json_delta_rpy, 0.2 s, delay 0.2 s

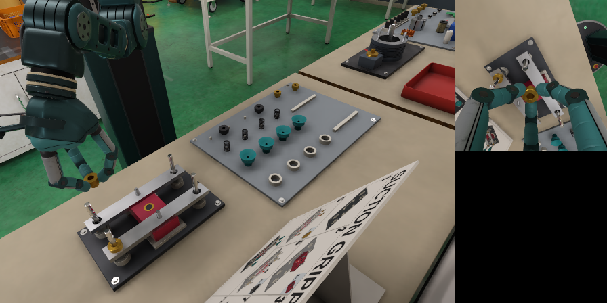R 387 -294 1002, 0 1 -100, -52 86 1, 18, tips 0 -18 151, 14 8 152, -15 9 152. Base. Camera 818 -337 1350, -59 48 -66, 67 74 -6

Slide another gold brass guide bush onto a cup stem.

{"arm": {"position": {"x": 0.1, "y": -4.0, "z": -4.8}, "rotation": {"roll": -0.3, "pitch": -0.3, "yaw": -0.8}, "grip": 0.02, "index": {"index_x": 0.9, "index_y": -0.5, "index_z": 0.0}}}
